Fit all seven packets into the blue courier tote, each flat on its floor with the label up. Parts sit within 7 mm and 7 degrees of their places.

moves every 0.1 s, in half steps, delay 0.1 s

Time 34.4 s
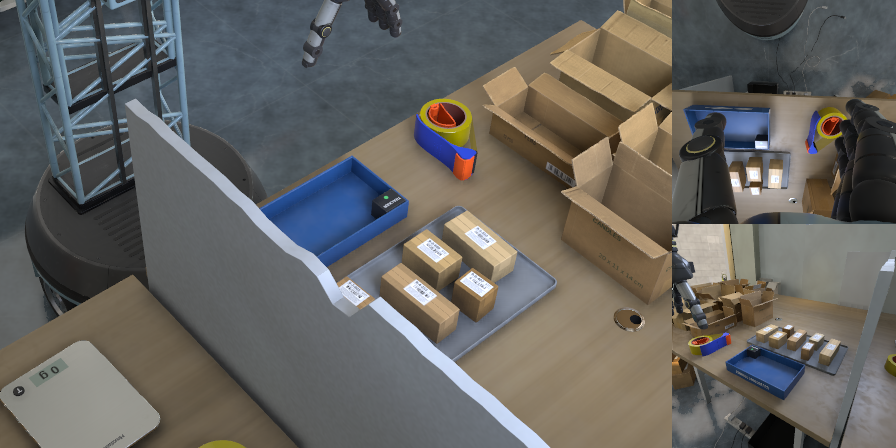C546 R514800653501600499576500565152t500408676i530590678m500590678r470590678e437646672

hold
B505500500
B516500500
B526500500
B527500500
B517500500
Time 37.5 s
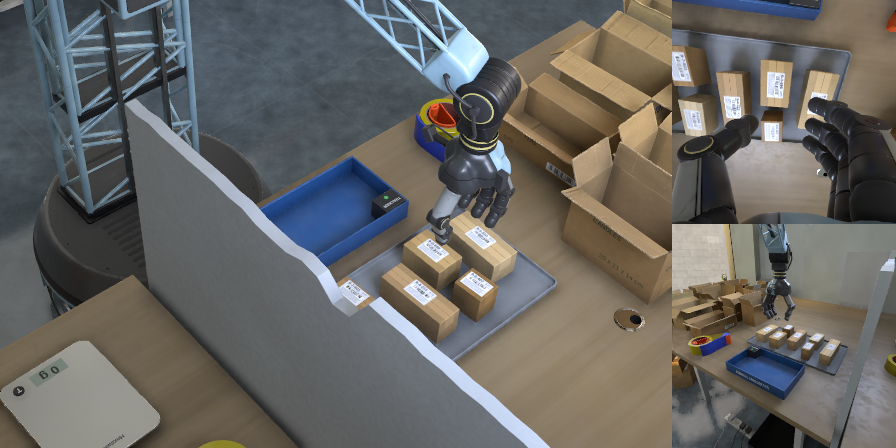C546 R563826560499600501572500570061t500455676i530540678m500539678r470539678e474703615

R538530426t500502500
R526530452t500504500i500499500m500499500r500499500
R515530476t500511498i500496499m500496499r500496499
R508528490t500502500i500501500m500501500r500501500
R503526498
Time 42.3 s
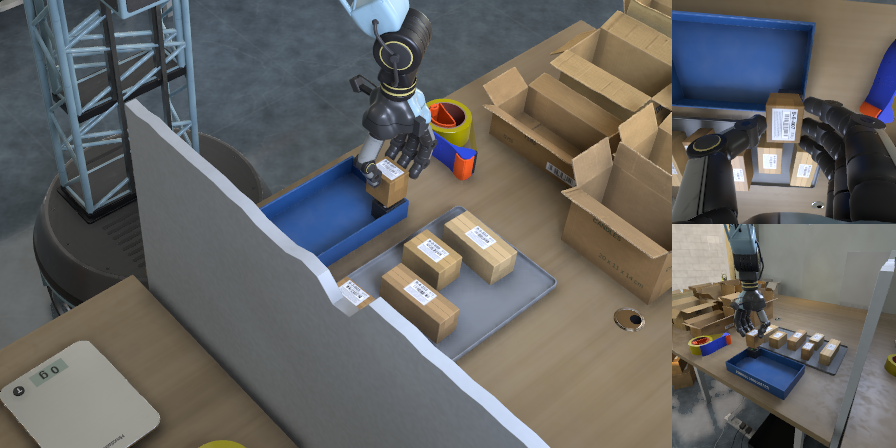C546 R531831601500600499574501567044t500466675i530533678m500533678r470533678e460676628

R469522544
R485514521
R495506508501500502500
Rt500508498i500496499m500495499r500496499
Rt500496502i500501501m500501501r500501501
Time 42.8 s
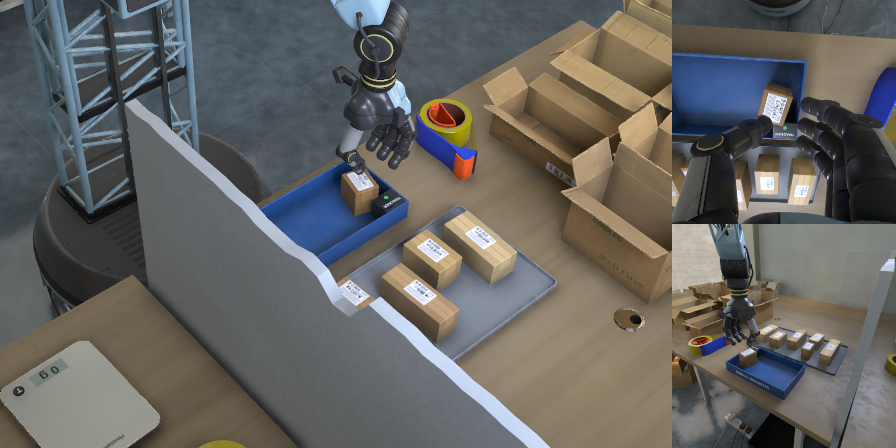C546 R525835609500600500575500566033t500473674i530529677m500529677r470529677e460672632

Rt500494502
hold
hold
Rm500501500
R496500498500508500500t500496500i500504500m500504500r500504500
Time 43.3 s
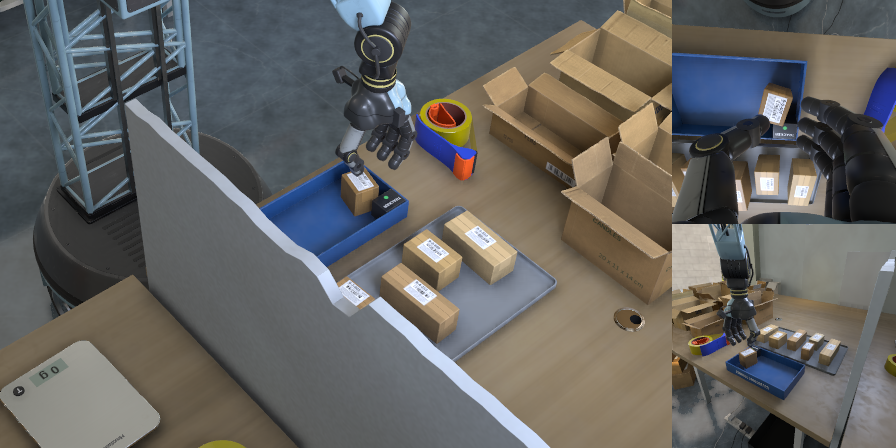C546 R525835609499600500575501566038t500468676i530530678m500530678r470530678e460672632

R492502495500516500500t500492500i500507500m500508500r500507500
R487504494500524500500t500491500i500508500m500509500r500508500
R484508494499528498500m500506500r500506500
R486514493499526498500
R488522493500522500500
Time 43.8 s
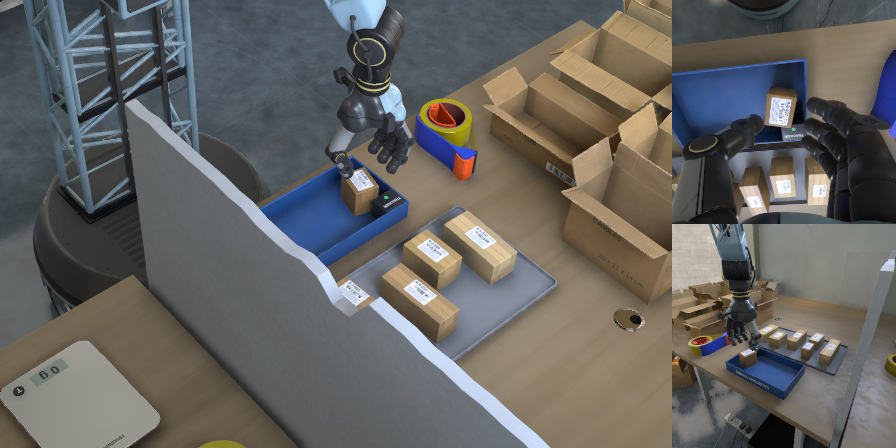C546 R522836608500600500586500552056t500460676i530538678m500539678r470538678e461672633

R493532497
R497538499500504500500
R500536500
R500528500
R500516500
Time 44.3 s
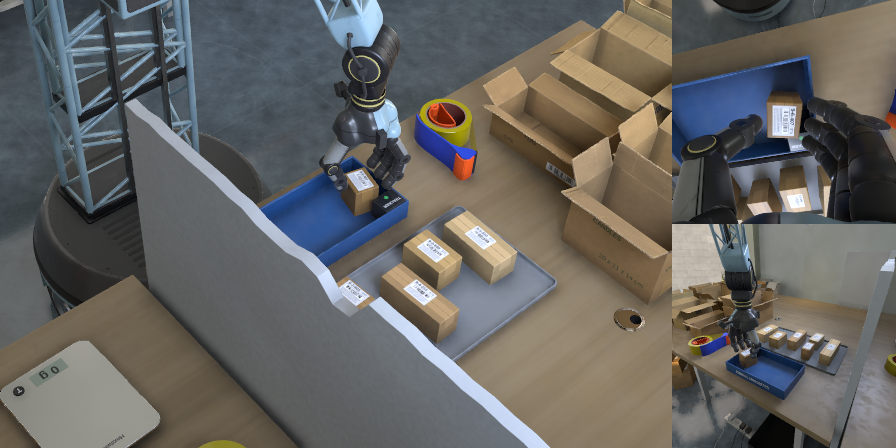C546 R521845607500600500589500545057t500459676i530539678m500539678r470539678e465676631

hold
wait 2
Rt500503500i500497500m500496500r500497500
Rt500505500i500495500m500495500r500495500
R500502500m500495500
Rt500504500i500495500m500495500r500495500
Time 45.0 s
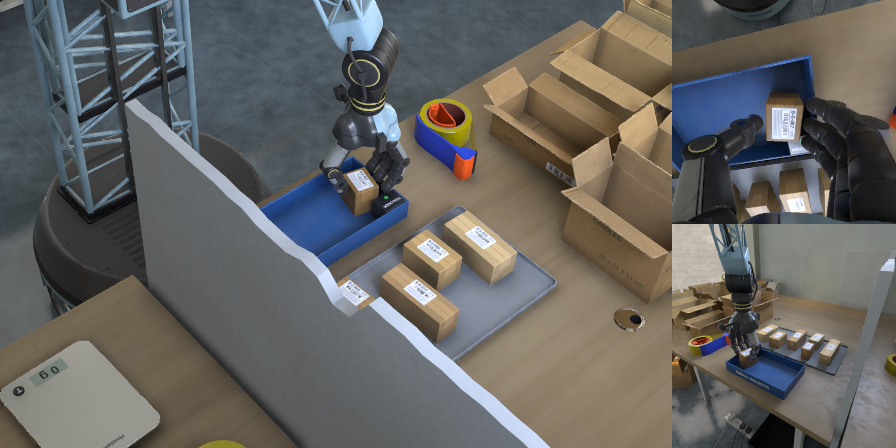C546 R521846607500600500589500545053t500460676i530537678m500536678r470537678e466677630

Rt500504500i500496500m500496500r500495500
Rt500500501i500499500m500499500r500499500
Rt500504499i500499499m500499499r500499499
R498498501t500508498i500497499m500497499r500498499
R500496500t500510497i500496499m500495499r500496499
R503492501500496500500t500509498
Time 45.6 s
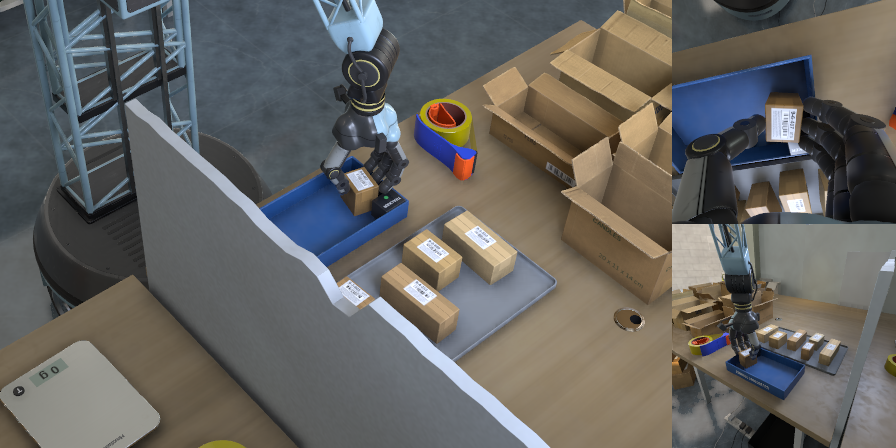C546 R521846607500600500589500545045t500464675i530533678m500533678r470533678e466678630

R508488505500486500500t500509498i500495499m500494499r500495499
R512488507500478500500
R517490508500474500500
R517496508500472500500
R514500507500478500500
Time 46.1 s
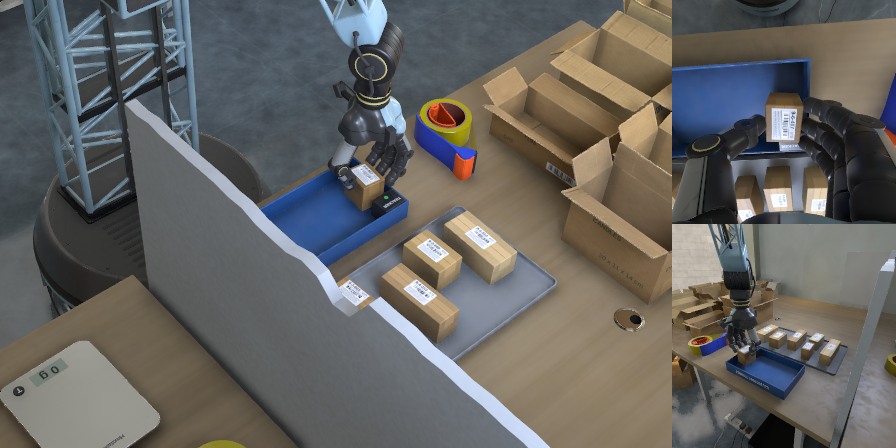C546 R524844608500600500581500559044t500465675i530532678m500533678r470533678e465677630

R508500505500488500500
hold
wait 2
R504502500
R507506500
R507510500
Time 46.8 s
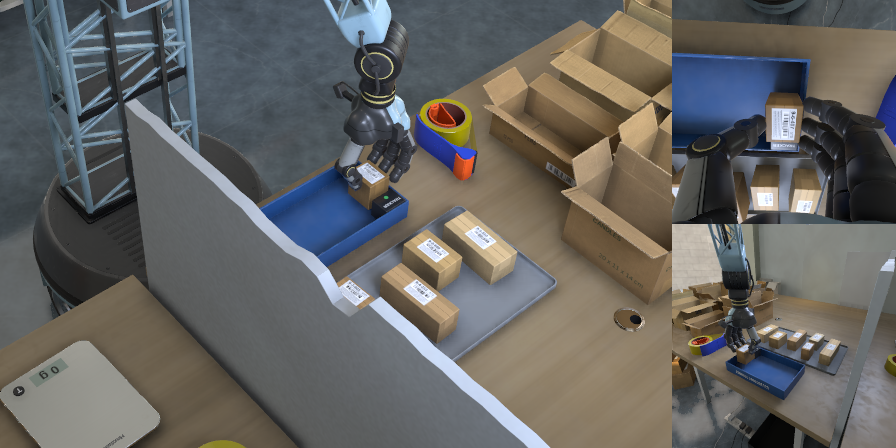C546 R526844609500600500576500565044t500465675i530532678m500533678r470533678e465678629

R503510501
R500508500
hold
hold
hold
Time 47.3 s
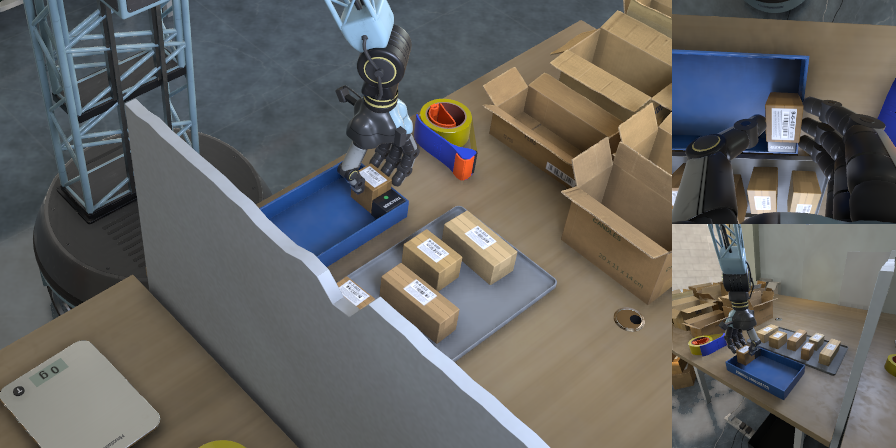C546 R527846609500600500576500565044t500465675i530532678m500533678r470533678e467679629

R500500500t500504500i500498500m500497500r500498500
R500502500t500499500i500499500m500499500r500499500
Ri500501500m500501500r500501500
hold
Rt500500499i500502500m500502500r500502500
R500498500t500499500i500502500r500502500
R500486500t500496500i500504500m500504500r500504500
R499472498t500495500
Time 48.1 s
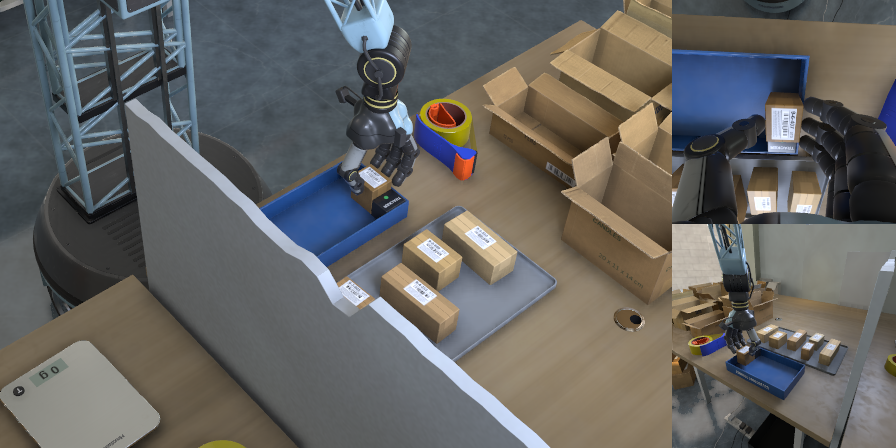C546 R527846609500600500576500565048t500463675i530534678m500534678r470534678e467680629

R499460491t500497500i500503500r500503500
R502458477i500502500m500502500r500502500
R506472446m500502500
R508490416502502499500i500501500r500501500
R511500391i500501500
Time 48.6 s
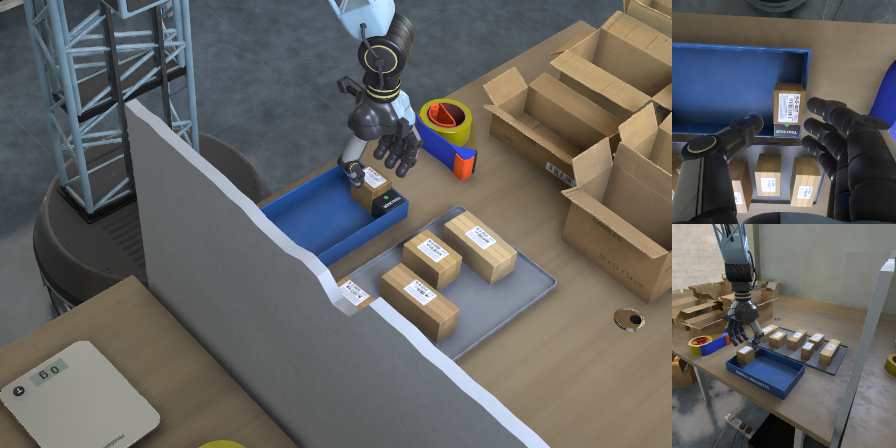C546 R527838604500600499576501565056t500459675i530538678m500538678r470538678e462676629

R510500379
R510500375500502500500
R511502374
R513500373499502498500
R513500375
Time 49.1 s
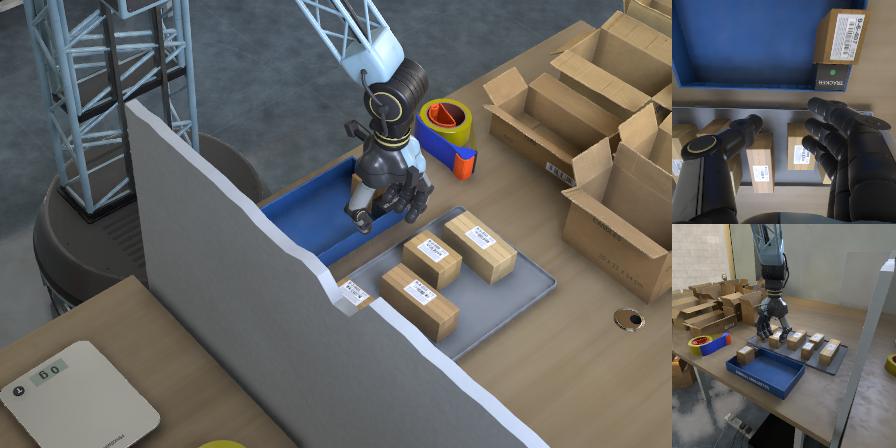C546 R530838573500600501577500564057t500459675i530539678m500539678r470539678e457689615

R513500375497502499500
R511502374497502499500
R511500374
R511502376497502499500
R510508389497502499500
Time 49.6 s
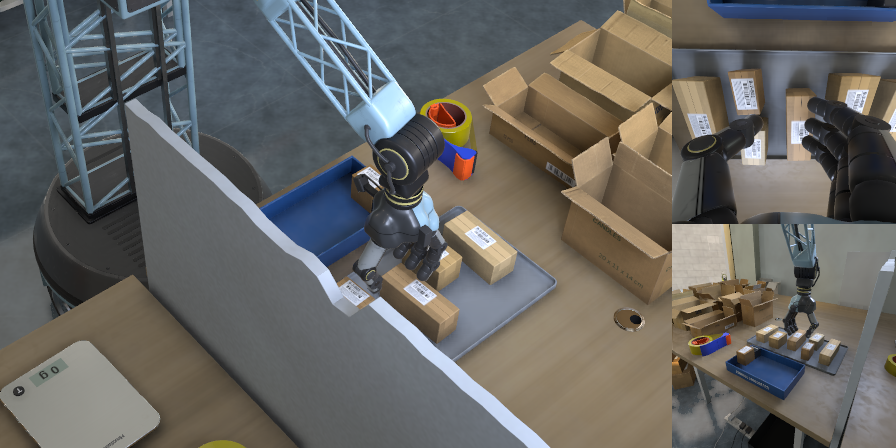C546 R533838540500600501578500563057t500459675i530539678m500539678r470539678e458708604

R509514406497502499500
R505512437
R504508466
R504504488
hold
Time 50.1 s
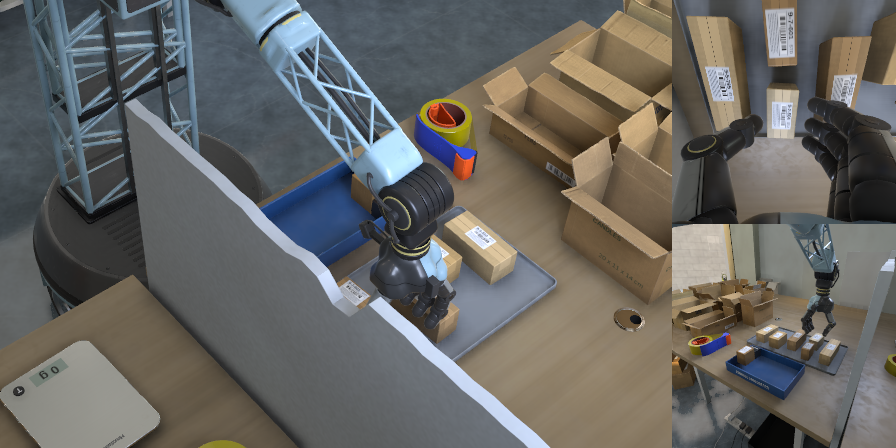C546 R535840520500600501578500562057t500459675i530539678m500539678r470539678e462727598

hold
hold
R498516501500502500500
R496534500
R496540500
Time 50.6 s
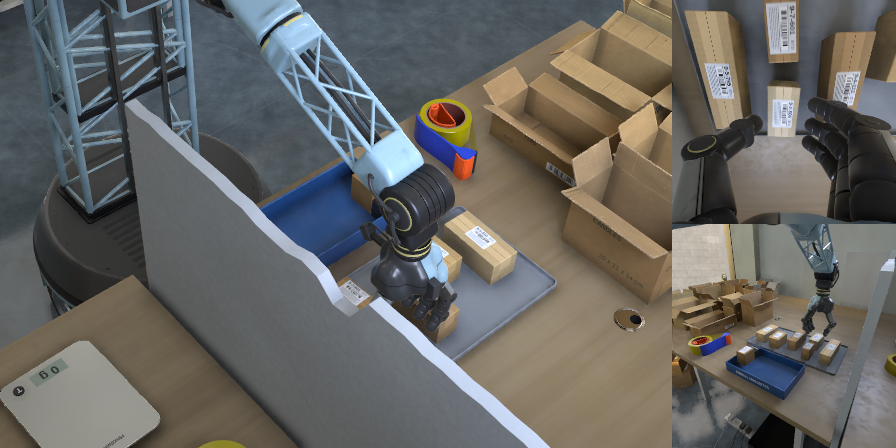C546 R535841519500600500579500562057t500459675i530539678m500539678r470539678e463727598

R499528498
R500512500
hold
hold
R500500500
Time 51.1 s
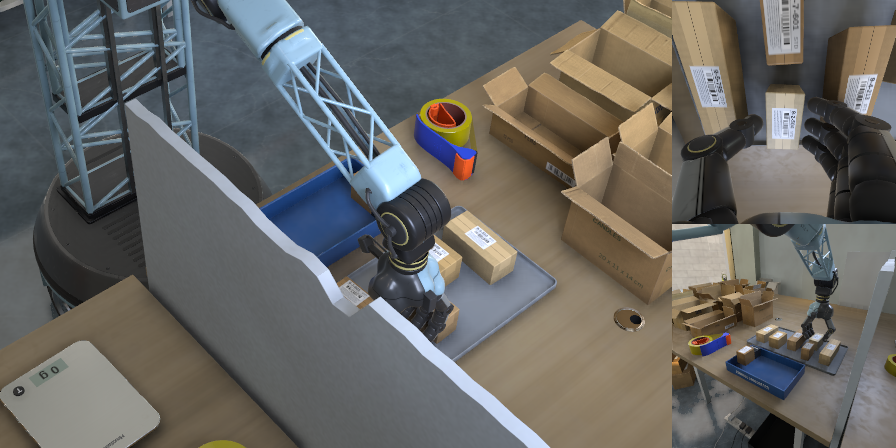C546 R535848519500600500579500561057t500459675i530539678m500539678r470539678e463731598

Rt500501500i500499500m500498500r500499500
R500502500t500504500i500495500m500495500r500495500
R500504500
Rt500504500i500495500m500495500r500495500
Rt500504500i500495500m500495500r500495500
Rt500504500
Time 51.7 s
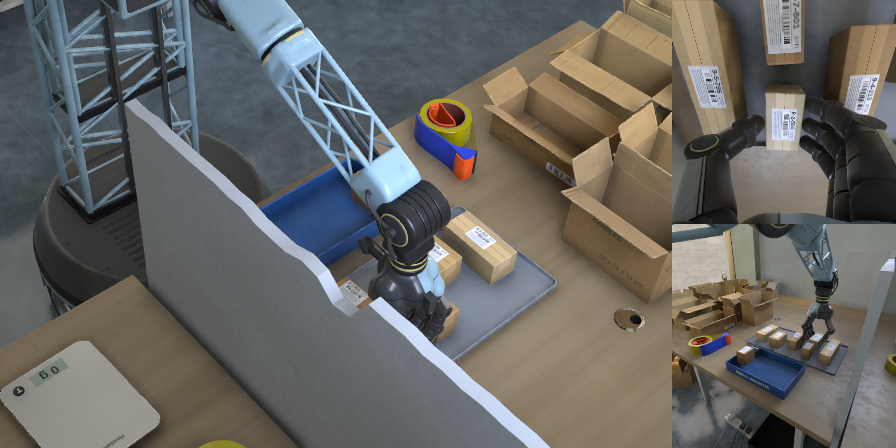C546 R535848519500600500579500561048t500463675i530534678m500534678r470534678e463732598

Rt500501500i500500501m500499500r500500501
Rt500504499i500499499m500498499r500499499
R500498500t500508498i500497499m500496499r500497499
R500486500t500509498i500496499r500496499
R501470502t500510498i500495499m500495499r500495499
R499442503
R497420507500504500500m500494499e484448508
R492422524500514500500
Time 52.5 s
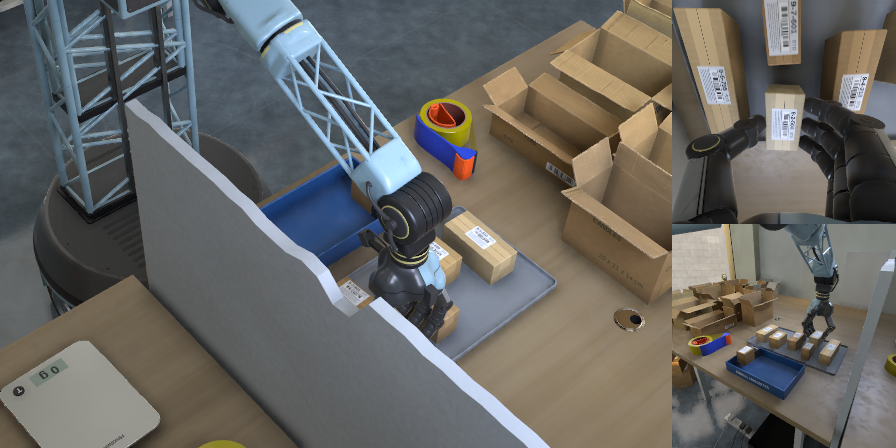C546 R535843519500600500579500561045t500465675i530533678m500532678r470533678e463727598

R485444550501528502500
R479470578501542502500
R471488599500554500500
R465496613500562500500
R464498618501564502500
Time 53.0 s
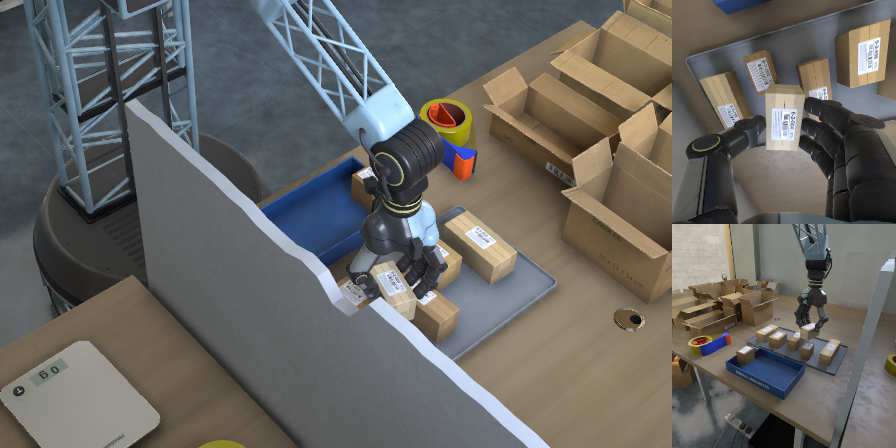C546 R530830534500600499593500536044t500465675i530532678m500532678r470532678e457704605

R465498620501564502500
R466500622503566501500
R465498620503566501500
R465498620501566502500
R466498622501564502500
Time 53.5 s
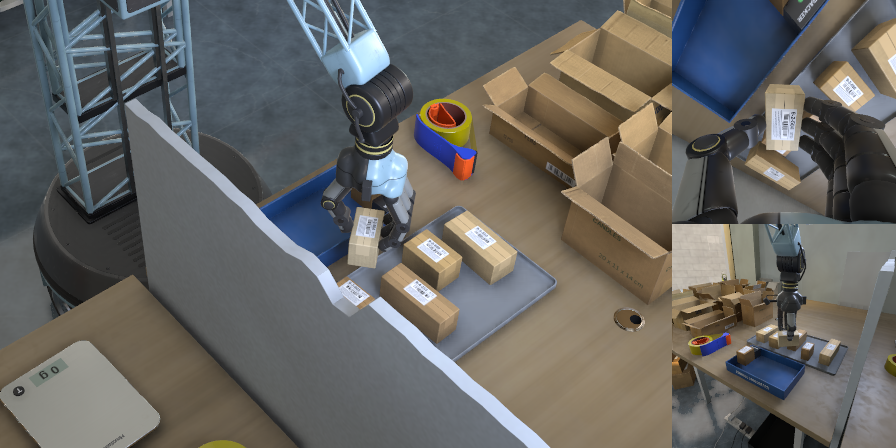C546 R521830565501600499597499478044t500465675i530532678m500532678r470532678e458681622

R467500619501564502500
R468502606503558501500
R474504593503550501500
R483502563501534502500
R491502534501518502500
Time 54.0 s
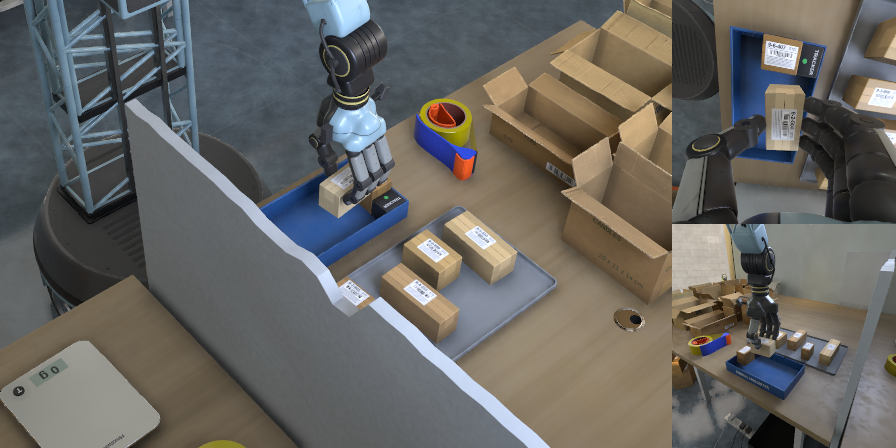C546 R513831594501600499572499430044t500465675i530532678m500532678r470532678e463667641

R496500512501508502500
hold
hold
hold
R500506500502498499500
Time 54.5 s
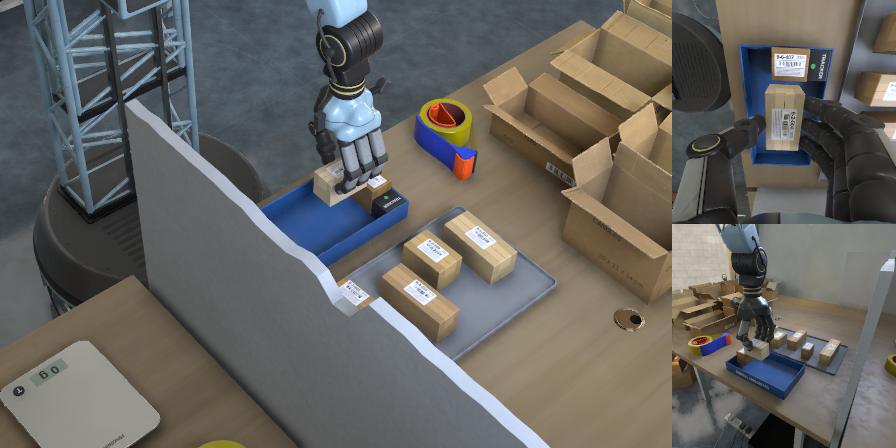C546 R512831599500600499565499424044t500465675i530532678m500532678r470532678e464665644

R499514498501498497500
R499534498
R500550500
R504558502
R504556502
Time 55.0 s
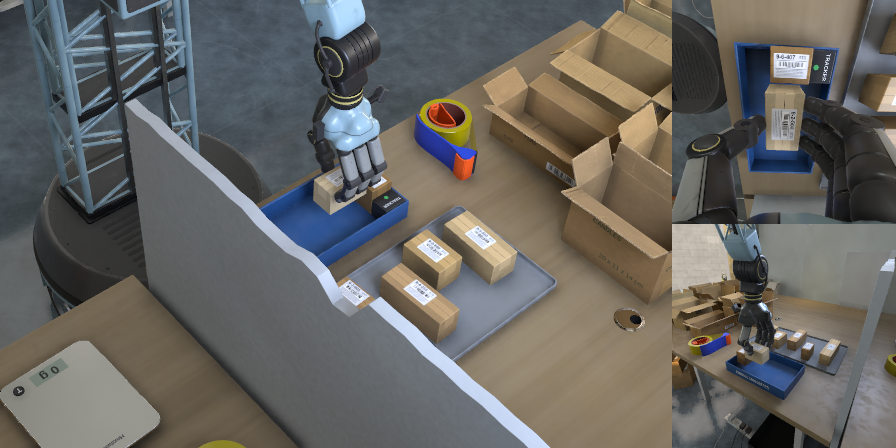C546 R512837598501600499566499425044t500465675i530532678m500532678r470532678e466669640

R502544503
R501530502
hold
R500502500
hold
